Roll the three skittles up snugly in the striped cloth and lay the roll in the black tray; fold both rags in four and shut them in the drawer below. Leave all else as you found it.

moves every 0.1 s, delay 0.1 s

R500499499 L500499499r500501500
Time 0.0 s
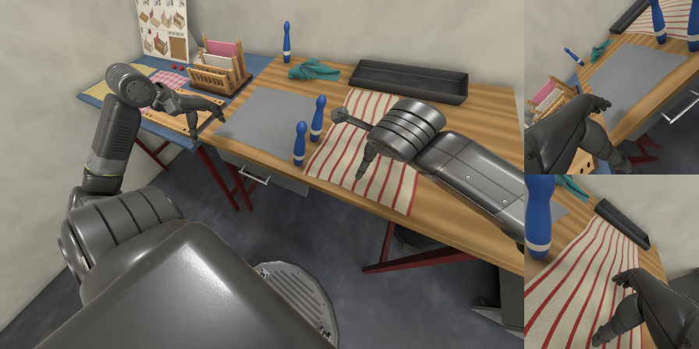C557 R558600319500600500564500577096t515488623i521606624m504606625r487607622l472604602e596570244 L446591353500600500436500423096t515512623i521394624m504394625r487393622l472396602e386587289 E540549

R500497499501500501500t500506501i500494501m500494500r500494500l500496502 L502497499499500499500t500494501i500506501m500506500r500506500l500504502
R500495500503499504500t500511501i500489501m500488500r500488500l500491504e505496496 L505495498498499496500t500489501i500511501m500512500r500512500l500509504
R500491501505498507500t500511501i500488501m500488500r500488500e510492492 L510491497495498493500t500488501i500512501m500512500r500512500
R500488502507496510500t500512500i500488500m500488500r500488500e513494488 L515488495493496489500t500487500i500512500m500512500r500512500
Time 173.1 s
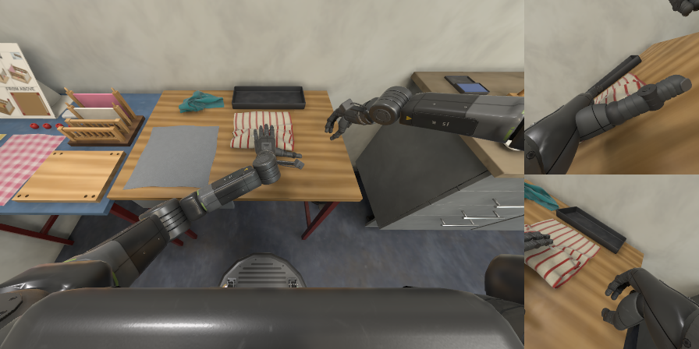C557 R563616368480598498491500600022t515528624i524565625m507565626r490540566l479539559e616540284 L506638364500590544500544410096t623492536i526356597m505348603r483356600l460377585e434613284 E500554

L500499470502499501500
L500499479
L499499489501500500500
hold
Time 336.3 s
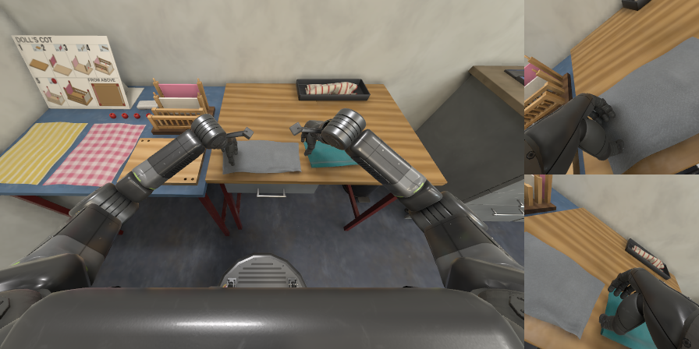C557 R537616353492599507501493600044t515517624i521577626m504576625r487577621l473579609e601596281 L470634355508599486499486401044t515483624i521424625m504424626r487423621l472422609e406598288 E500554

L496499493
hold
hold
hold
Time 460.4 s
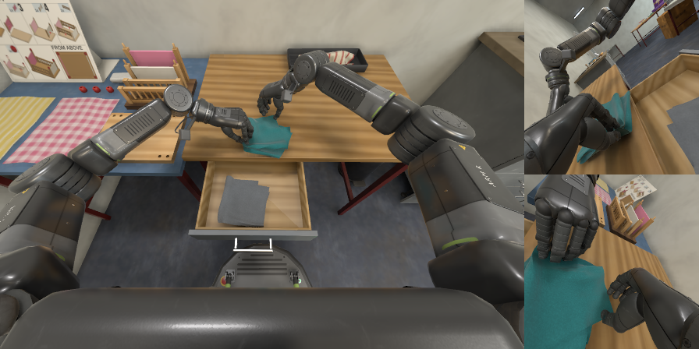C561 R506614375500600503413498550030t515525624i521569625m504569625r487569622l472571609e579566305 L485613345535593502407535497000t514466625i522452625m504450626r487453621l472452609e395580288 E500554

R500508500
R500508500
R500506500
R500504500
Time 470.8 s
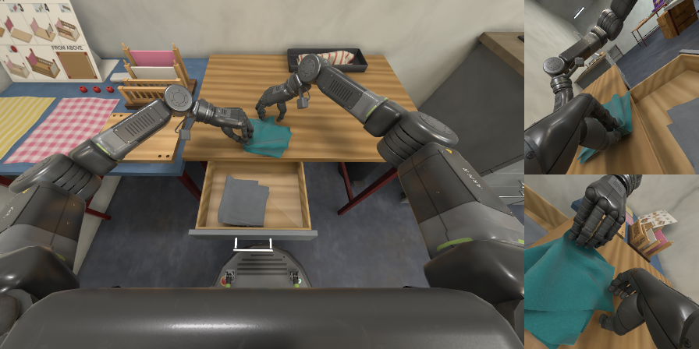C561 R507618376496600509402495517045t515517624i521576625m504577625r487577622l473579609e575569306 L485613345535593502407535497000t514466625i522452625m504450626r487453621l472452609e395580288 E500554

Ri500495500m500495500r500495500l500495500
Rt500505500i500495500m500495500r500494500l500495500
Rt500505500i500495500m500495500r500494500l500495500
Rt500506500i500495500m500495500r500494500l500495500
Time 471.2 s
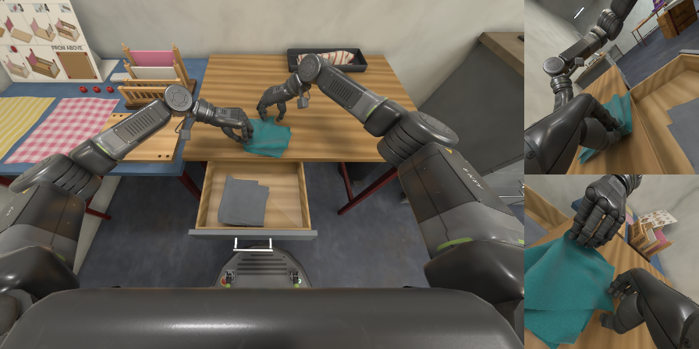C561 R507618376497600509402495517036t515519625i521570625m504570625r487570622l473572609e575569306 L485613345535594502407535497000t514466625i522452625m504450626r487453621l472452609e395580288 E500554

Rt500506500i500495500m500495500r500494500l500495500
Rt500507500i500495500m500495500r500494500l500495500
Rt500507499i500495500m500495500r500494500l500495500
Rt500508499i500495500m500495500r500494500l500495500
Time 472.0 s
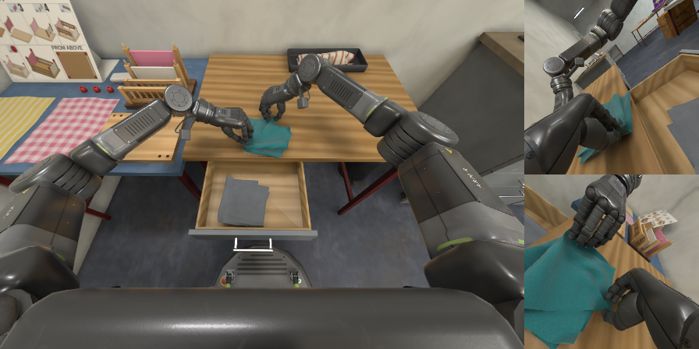C561 R507618376496600509402495517015t514528624i521558626m504558625r487555622l473560609e575569306 L485613345535593502407535497000t514466625i522452625m504450626r487453621l472452609e395580288 E500554

Rt501506500i500494500m500495500r500494499l500495500
Rt501507500i500494499m500495500l500495500
Rt500507500i500493498m500495500l500495500
Rt500508500m500495500l500496500
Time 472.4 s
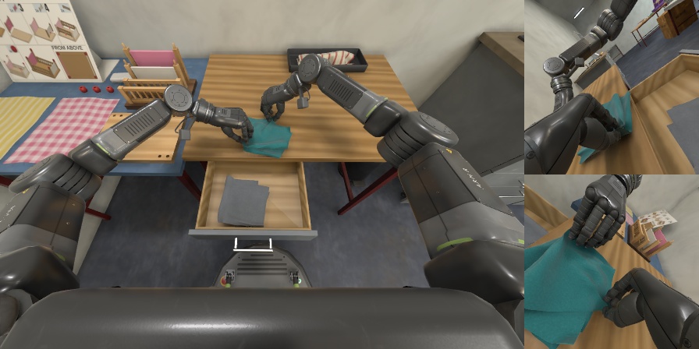C561 R507618376496599509402495517005t515532625i521552626m504551626r487548621l473553609e575569305 L485613345535593502407535497000t514466625i522452625m504450626r487453621l472452609e395580288 E500554

Rt501509499
Rt501510499
Rt501511498
Rt502515496i499496499m500496498
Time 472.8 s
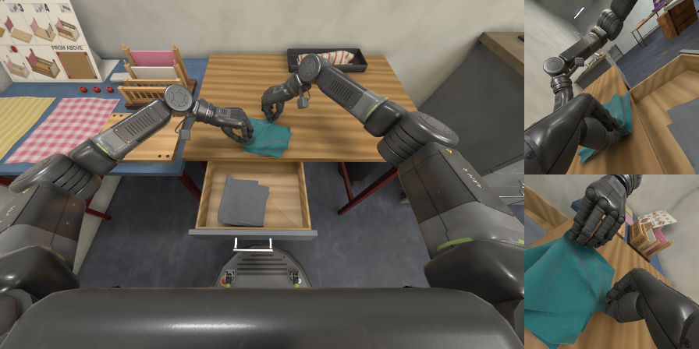C561 R507617376496599509402495517000t514535626i522549625m504548626r487547621l473549609e575569306 L485613345535594502407535497000t514466625i522452625m504450626r487453621l472452609e395580288 E500554

Rt503524491i498490496m500493496
Rt504532486i498486494m501491495
Ri498486494
Rt504523489
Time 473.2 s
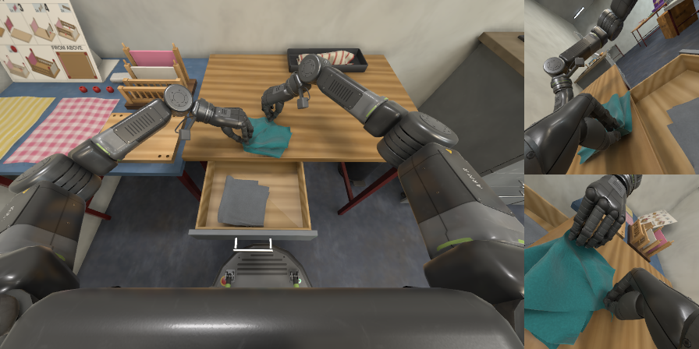C561 R507618376496599509402495517000t514545623i523548625m504545625r487547621l473549609e575569305 L485613345535593502407535497000t514466625i522452625m504450626r487453621l472452609e395580288 E500554

Rt503520490
hold
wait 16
R501499499
R502496499
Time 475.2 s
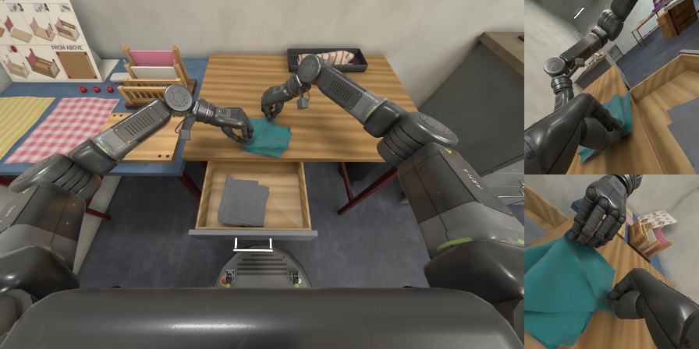C561 R506618375496599509402494517000t513549622i521547625m504547625r487547621l473549609e575569305 L485613345535593502407536497000t514466625i522452625m504450626r487453621l472452609e395580288 E500554

R502493499
R502491498
R501491498
R501493498
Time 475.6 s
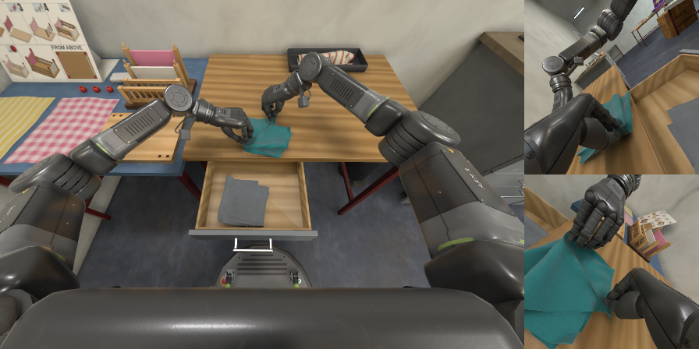C561 R507616375496599509402495517000t513549622i521547625m504547625r487547621l473549609e576569305 L485613345535593502407535497000t514466625i522452625m504450626r487453621l472452609e395580288 E500554

hold
R501498499
Rt502494502i500502501m500502500r500502500
Rt501493501i501504501m499504500r500504500l500504500
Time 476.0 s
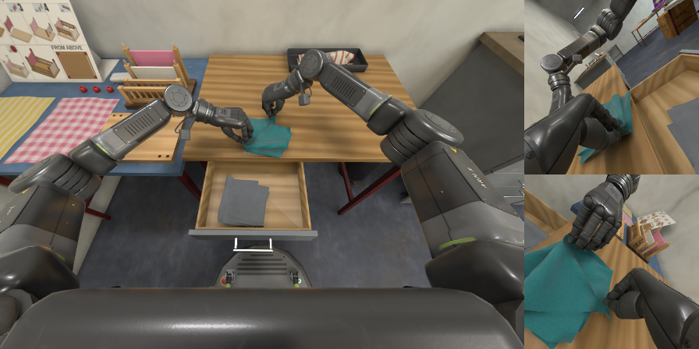C561 R507615375496599509402495517000t513549622i521547625m504547625r487547621l473549609e576568305 L485613345535593502407535497000t514466625i522452625m504450626r487453621l472452609e395580288 E500554

Rt501494501i502503501m499504501
Rt500495500
Rt500497500i501499500
R500499499t499494501i501501501m498506502r500502501l499502500
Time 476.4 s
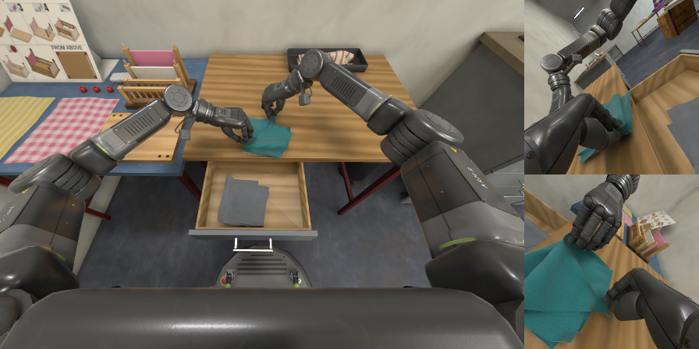C561 R507615375496599509402495517000t514548621i523551626m503548624r487551621l473553609e576568305 L485613345535593502407535497000t514466625i522452625m504450626r487453621l472452609e395580288 E500554

R498499499t499484502i501511502m497515503r500509501l499507501
R497499499499499499500t499472502i502522502m498524503r500520501l499517501
R496499499t500473502i500524501m499521501r499522501l500520500
R496499500i500517499m500512500r500515500l500512499
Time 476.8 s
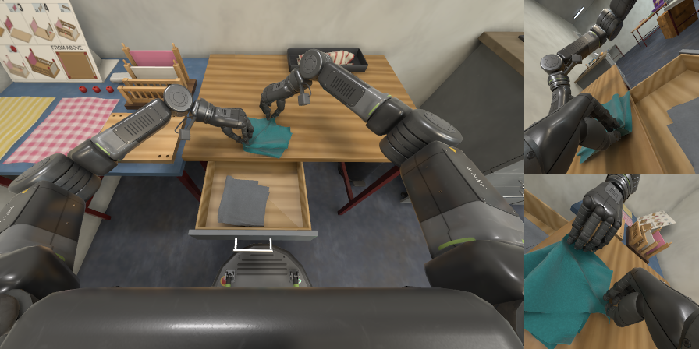C561 R506615375496600509402495517012t513533623i524559628m501562627r487560622l472561610e575568305 L485613345535593502407535497000t514466625i522452625m504450626r487453621l472452609e395580288 E500554

R497499500t501493500i498509498m500508499r501506499l501508499
R497499500499499500500i498503499m502504499r501502499l500505499
R497498499t501500500m501502499
R496499499499499499500m502500500
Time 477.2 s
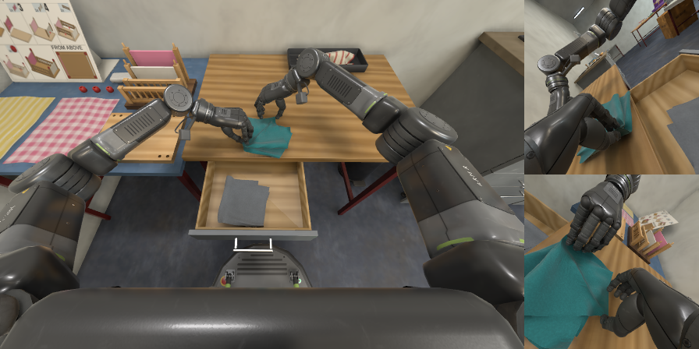C561 R505615375497600508401496516044t514517623i523576626m502576626r487575622l472576609e573568306 L485613345535593502407535497000t514466625i522452625m504450626r487453621l472452609e395580288 E500554

R497499499m501500500
R497499500499500499500t501501501i499499500
R497498500499500500500i499499499m501499499
R497498500499499500500i499499499
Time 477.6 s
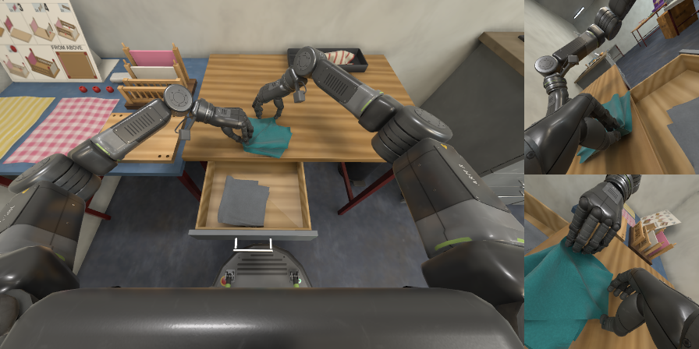C561 R504615375498600506401497515044t514517624i522576626m503576626r488576622l472578609e571567307 L485613345535593502407535497000t514466625i522452625m504450626r487453621l472452609e395580288 E500554

R497499499
R497499499499499499500
R496499499
hold
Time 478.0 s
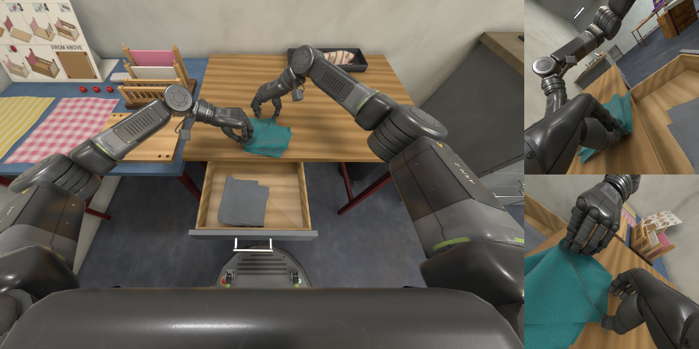C561 R502615376498600505401498514042t515518624i521575625m504575625r488576622l472578609e569567307 L485613345535593502407535497000t514466625i522452625m504450626r487453621l472452609e395580288 E500554

hold
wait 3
R500500499
R500502499
R500505499
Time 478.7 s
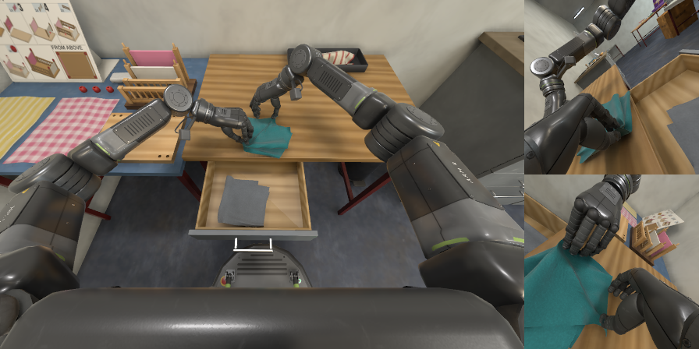C561 R502615376499600505401498514042t515518624i521575625m504575625r488576622l472578609e567566308 L485613345535593502407536497000t514466625i522452625m504450626r487453621l472452609e395580288 E500554

R501506499
R501505498
R501504498
hold
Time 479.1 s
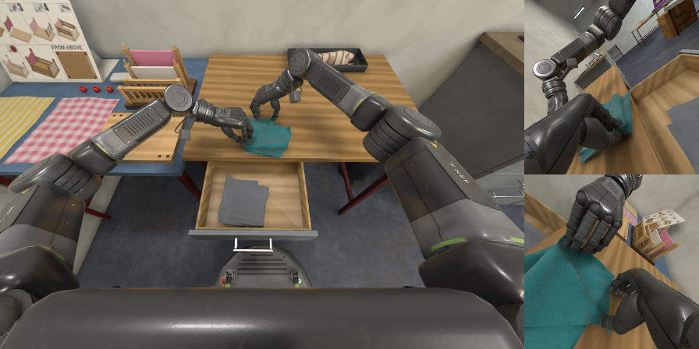C561 R502617376499600505401498514042t515518624i521575625m504575625r488576622l472578609e567568307 L485613345535593502407536497000t514466625i522452625m504450626r487453621l472452609e395580288 E500554

hold
hold
Rt501503500i500497500m500497500r500497500l500496500
Rt501505500i500495500m500495500r500495500l500494500
Ri500495500m500495500r500495500l500494500
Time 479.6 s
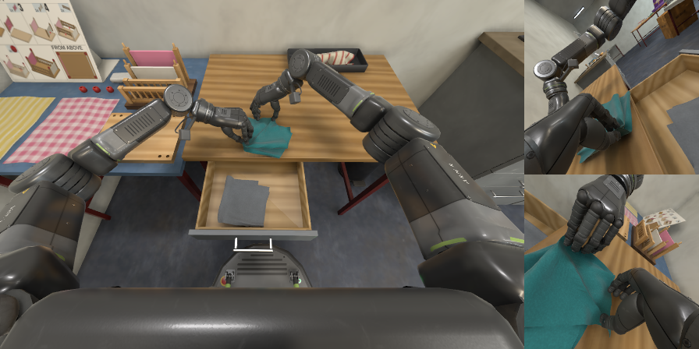C561 R502618376499600505401498514040t514519624i521574625m504574625r488574622l472576609e567568308 L485613345535593502407536497000t514466625i522452625m504450626r487453621l472452609e395580288 E500554

Rt501505500i500495500m500495500r500495500l500494500
Rt500505500i500495500m500495500r500495500l500495500
Rt500505500i500495500m500495500r500495500l500495500
Rt500505500i500495500m500495500r500494500l500495500
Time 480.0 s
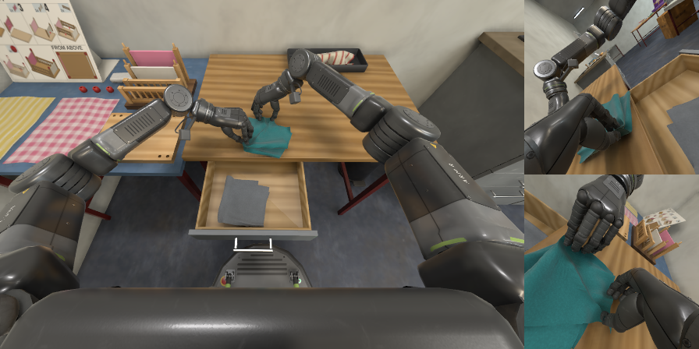C561 R502618376499600505401498514029t515523625i521567625m504567625r488567622l472568609e567568308 L485613345535593502407535497000t514466625i522452625m504450626r487453621l472452609e395580288 E500554

Rt500506500i500495500m500495500r500494500l500495500
Rt500506500i500495500m500495500r500494500l500495500
Rt500506500i500495500m500495500r500494500l500495500
Rt501506500i500494500m500495500r500494500l500495500
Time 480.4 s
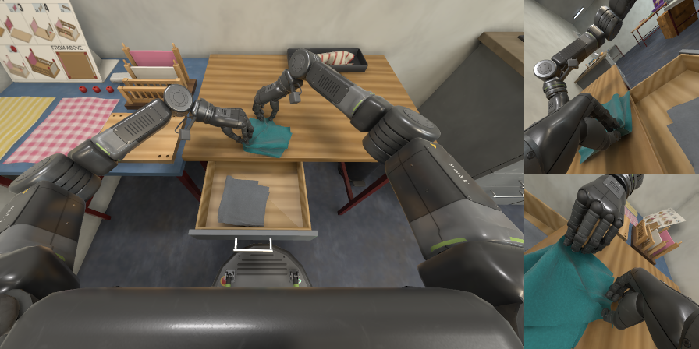C561 R502618376499600505401498514018t514529625i521561626m504561625r488560622l472562609e567568308 L485613345535593502407535497000t514466625i522452625m504450626r487453621l472452609e395580288 E500554

Rt501506500i500494500m500495500r500494500l500495500
Rt501507500i500494500m500495500r500494500l500495500
Rt500507500i500494500m500495500r500494500l500495500
Rt500507499i500494499m500495500r500494500l500495500
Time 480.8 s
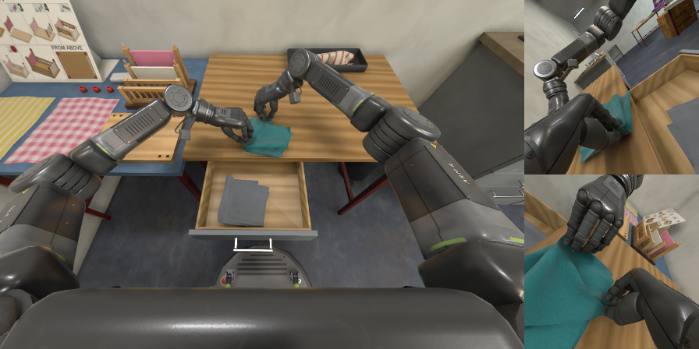C561 R502618376499600505401498514005t515535625i521555626m504555625r488553622l472556609e567568308 L485613345535593502407535497000t514466625i522452625m504450626r487453621l472452609e395580288 E500554

Rt500508499i500493498m500495500r500495499l500495500
R500501499t500505499i500493498m500494499l500495500
Rt501507498i500496499m500498499
Rt502514496i499493498m500497498
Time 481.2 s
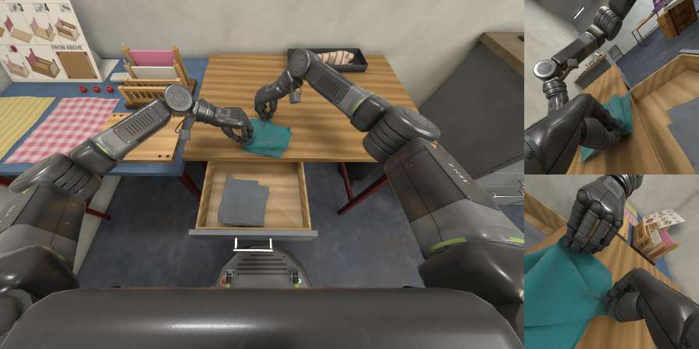C561 R501617376499600505401498514000t514536626i522552626m504550626r487547621l472550609e567568308 L485613345535593502407536497000t514466625i522452625m504450626r487453621l472452609e395580288 E500554

Rt502519493i499490496m500496497
Rt502520493
hold
Rt502517494
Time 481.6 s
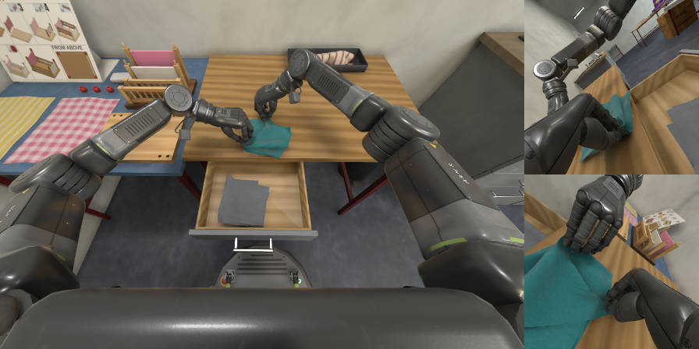C561 R501617376499600505401498514000t515540625i523552626m504548624r487547621l472549609e567568308 L485613345535593502407536497000t514466625i522452625m504450626r487453621l472452609e395580288 E500554

hold
Ri497489496
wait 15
R502499499
R502496498
R503493497500501500500
R503490496500502500500
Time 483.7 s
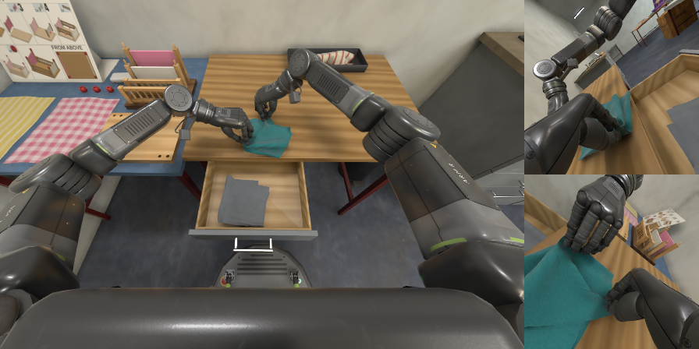C561 R501617376499600505401498514000t513541624i521553626m504547624r487547621l472549609e567568308 L485613345535593502407536497000t514466625i522452625m504450626r487453621l472452609e395580288 E500554

R504489496500503500500
R505490496500503500500
R504492497500503500500
R503494497
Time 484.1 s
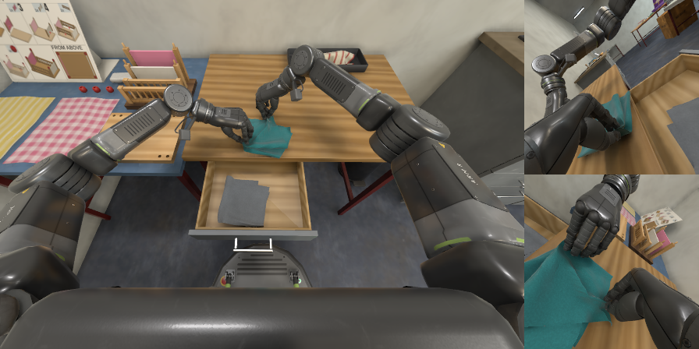C561 R503614374499600505402498517000t513541624i521553626m504547624r487547621l472549609e571567307 L485613345535593502407536497000t514466625i522452625m504450626r487453621l472452609e395580288 E500554

hold
hold
hold
R501495498500501500500e503495500
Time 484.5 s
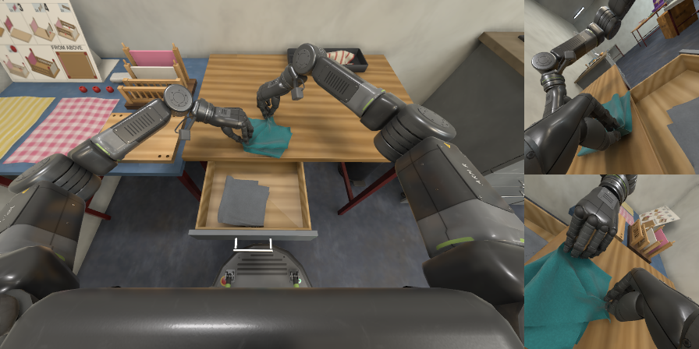C561 R503613374499600504402498519000t513541624i521553626m504547624r487547621l472549609e572566307 L485613345535593502407535497000t514466625i522452625m504450626r487453621l472452609e395580288 E500554

R503490497500503500500
R505484495500505500500
R507482494500506500500
R508485493500507500500
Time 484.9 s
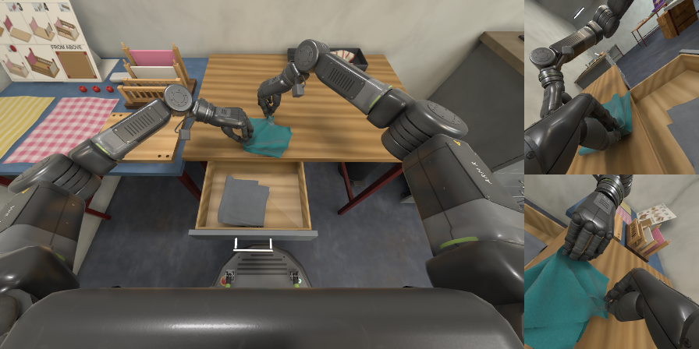C561 R504609373500600504403499523000t513541624i521553626m504547624r487547621l472549609e575564307 L485613345535593502407536497000t514466625i522452625m504450626r487453621l472452609e395580288 E500554

R509490492500508500500
R509496490500508500500
R510497490500508501500
R510499489500508500500
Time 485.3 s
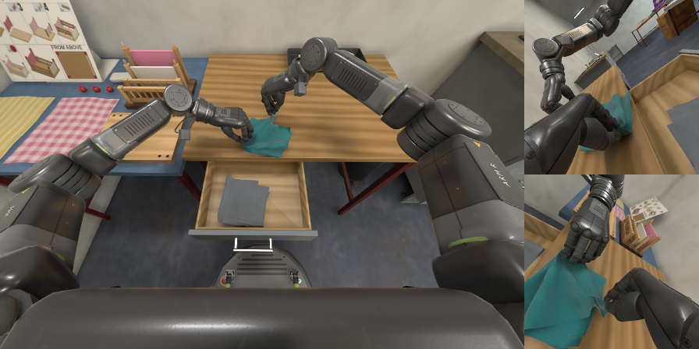C561 R507606370500600505406498533000t513542624i521553626m504547624r487547621l472549609e581562305 L485613345535593502407536497000t514466625i522452625m504450626r487453621l472452609e395580288 E500554

R510499489500508500500
R509498489500508500500
R510498489500508500500
R509499490500508500500
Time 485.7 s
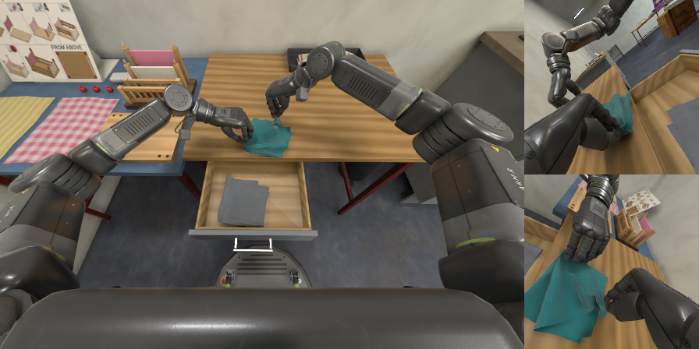C561 R511605366500600505410498543000t513542624i521553626m504547624r487547621l472549609e588562302 L485613345535593502407536497000t514466625i522452625m504450626r487453621l472452609e395580288 E500554

R508499491500508500500e513496494
R507499493500508500500e510495495
R506499495500508500500
R505503497500506500500
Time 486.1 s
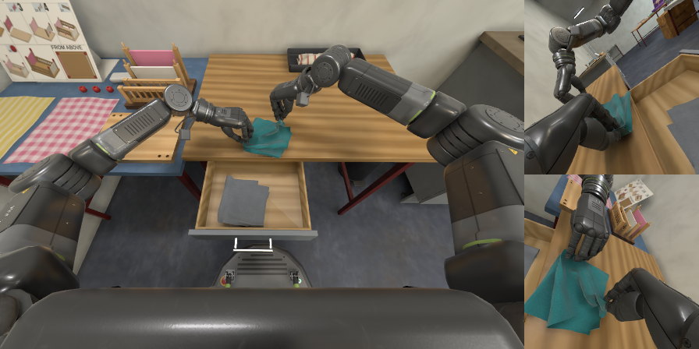C561 R514606363501600505415498553000t513542624i521553626m504547624r487547621l472549609e594561299 L485613345535593502407536497000t514466625i522452625m504450626r487453622l472452609e395580288 E500554

R504508498
R503510499
R502508500
R501504500
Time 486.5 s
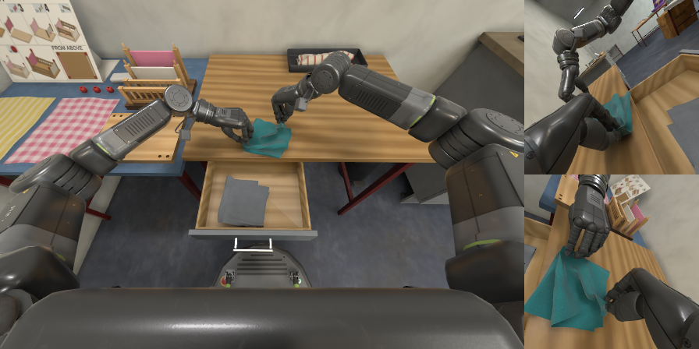C561 R515609363501600504417498556000t513542624i521553626m504547624r487547621l472549609e595562299 L485613345535593502407536497000t514466625i522452625m504450626r487453622l472452609e395580288 E500554

hold
hold
hold
R500502500
R500505502
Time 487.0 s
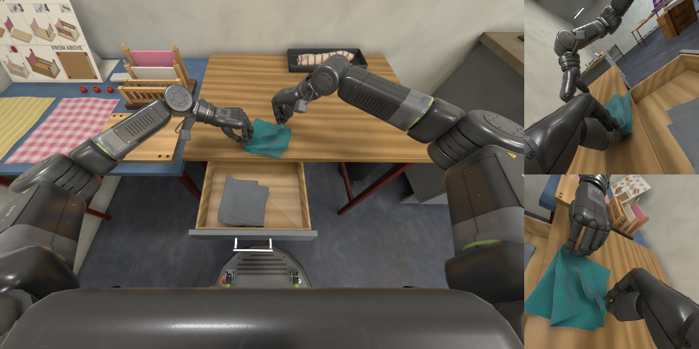C561 R515610363501600504417498556000t513542624i521553626m504547624r487547621l472549609e595563298 L485613345535593502407536497000t514466625i522452625m504450626r487453622l472452609e395580288 E500554

R499509503
R499510503
R499509502
R500506501
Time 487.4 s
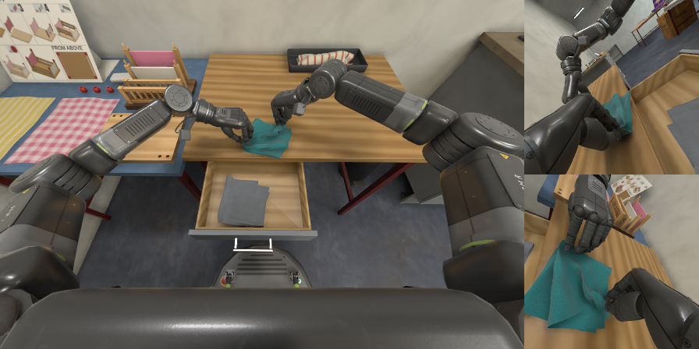C561 R515613365501600504417498556000t513542624i521553626m504547624r487547621l472549609e594564299 L485613345535593502407535497000t514466625i522452625m504450626r487453622l472452609e395580288 E500554

hold
R500500500
hold
hold
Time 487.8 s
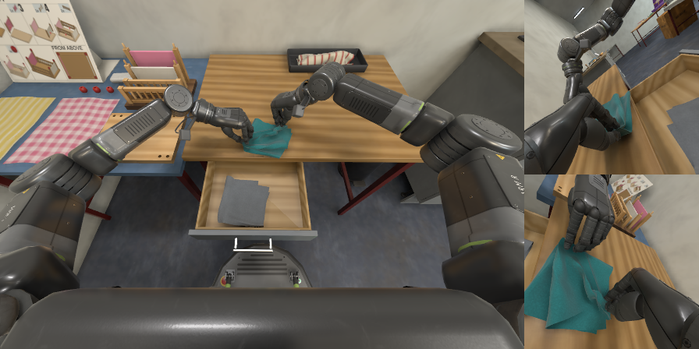C561 R515615365501600504417498556000t513542624i521553626m504547624r487547621l472549609e593565299 L485613345535593502407535497000t514466625i522452625m504450626r487453622l472452609e395580288 E500554

hold
R501497499t503512495i499490496m500501500r500502501l500502500
R501495499t503500499i500501499m500509502r499511501l499509501
Rt502487500i500511500m500517501r499516501l499519501
Rt502482501i500514500m499521503r500516500
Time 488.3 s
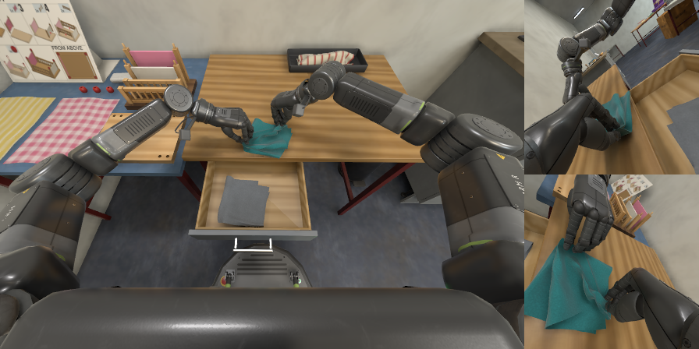C561 R515614365501600504417498556000t514542623i521556627m504551624r487553622l472554610e593565299 L485613345535593502407535497000t514466625i522452625m504450626r487453622l472452609e395580288 E500554

Rt501483501i500516499m500517501r501509499l501510499
R500497499t500492500i499509497m501512500r501508499l501507499
R501491498500502500500m501507499
R502485498500505501500
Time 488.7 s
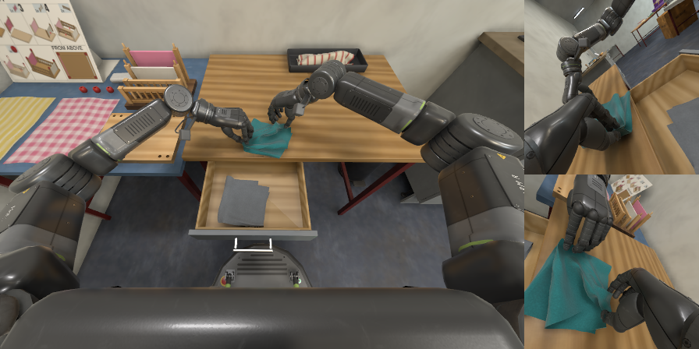C561 R515613365501600504417498556033t515524624i521573625m504572625r488567621l472570609e593565299 L485613345535593502407535497000t514466625i522452625m504450626r487453621l472452609e395580288 E500554

R503484497500509501500i500498499
R504487495499512500500i500497500m501501500
R505491494499515500500i500495500m501500500
R506493493500516500500i499495501m500499501
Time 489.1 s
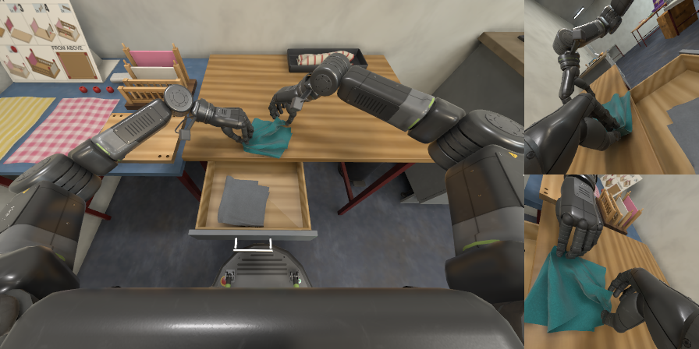C561 R516608364501600504425498566035t515524624i521574624m504573624r488570621l472572609e595562298 L485613345535593502407536497000t514466625i522452625m504450626r487453621l472452609e395580288 E500554

R505495491500516500500i499494500m500499501e507494497
R505496490500515500500i499494500m500499501
R505497491500514500500i499494499
R504498491500512500500m500500501
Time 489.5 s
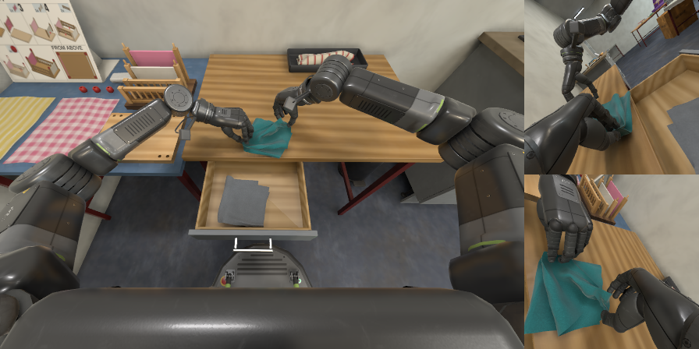C561 R518607361501600503440498580031t515524624i521571625m504570625r488570621l472572609e598560297 L485613345536593502407536497000t514466625i522452625m504449626r487453622l472452609e395580288 E500554

R502498493500509500500i499495499
R502499495500506500500i499495499
R501499497
R501499498500501500500i499495499m500503501
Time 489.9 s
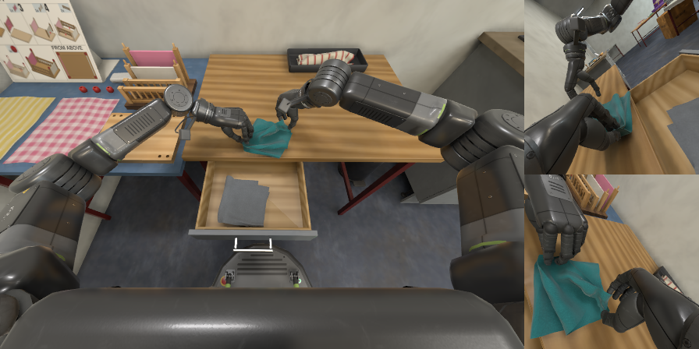C561 R519607359502600503450498586030t515524624i521570625m504568625r488570621l472572609e599561296 L485613345536593502407536497000t514466625i522452625m504449626r487453622l472452609e395580288 E500554

hold
Ri499495500
hold
R500500500m501504501
R499502501i499495499
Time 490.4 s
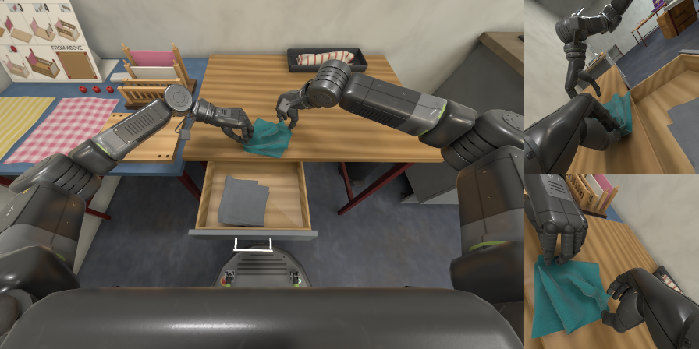C561 R519607359502600503450498586030t515524624i521570626m504568625r488570621l472572609e599561296 L485613345535593502407536497000t514466625i522452625m504449626r487453622l472452609e395580288 E500554

R497506502
R495510503m500504501
R494512504i499495498
R495511505
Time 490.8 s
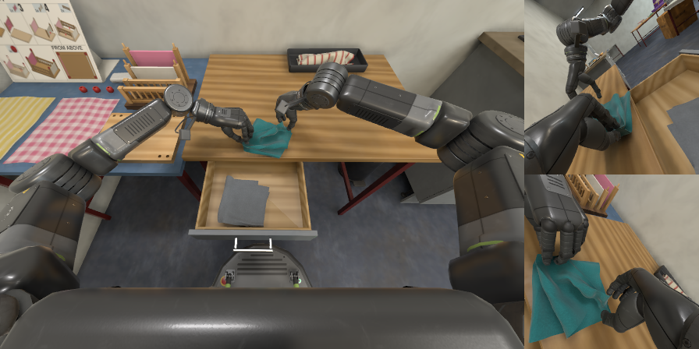C561 R518609360502600503450498587030t515524624i521569626m504569625r488570621l472572609e598562297 L485613345535593502407536497000t514466625i522452625m504449626r487453622l472452609e395580288 E500554

R496509504m500503501
R497506502i500503501m500498500
R498504500i501504501m500497499
R499501500i501504501
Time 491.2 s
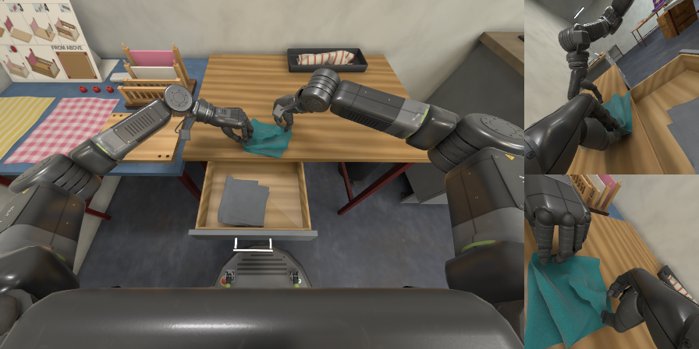C561 R516613361502600503450498587030t515524624i520565624m504572626r488570621l472572609e595564298 L485613345535594502407535497000t514466625i522452625m504450626r487453621l472452609e395580288 E500554

hold
hold
hold
Ri499506500
Ri499507501
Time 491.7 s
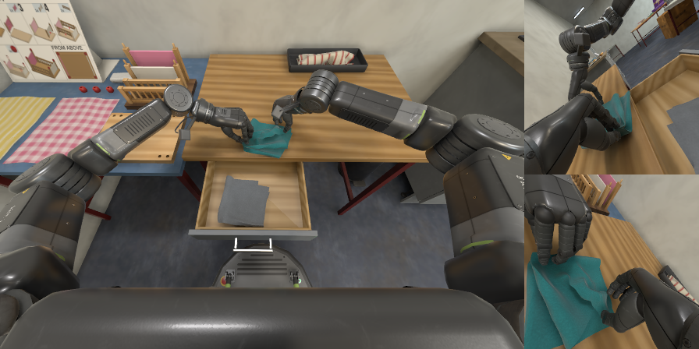C561 R516614362502600503450498586030t515524624i521569625m504570625r488570621l472572609e595564298 L485613345535594502407535497000t514466625i522452625m504450626r487453621l472452609e395580288 E500554

Ri499507501
Ri500507500
Ri500506500
Ri501506500
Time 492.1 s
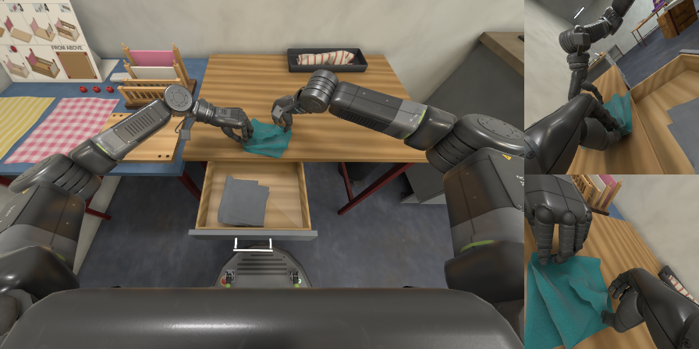C561 R516614362502600503450498586035t515524624i520579626m504570625r488570621l472572609e595564298 L485613345535593502407535497000t514466625i522452625m504450626r487453621l472452609e395580288 E500554

Ri501507500
hold
Ri500505499
Ri500505499
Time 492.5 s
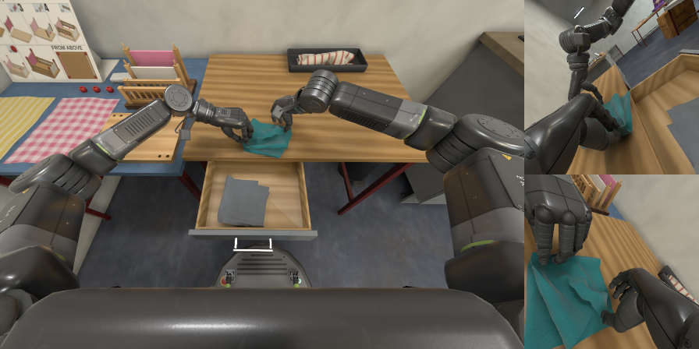C561 R516614362502600503450498587039t515524624i521587626m504570625r488570621l472572609e595564298 L485613345535593502407535497000t514466625i522452625m504450626r487453621l472452609e395580288 E500554

hold
Ri500502500
hold
R500497498500501501500i500493500r500501500l500501500
R500495498500503502500i500488500
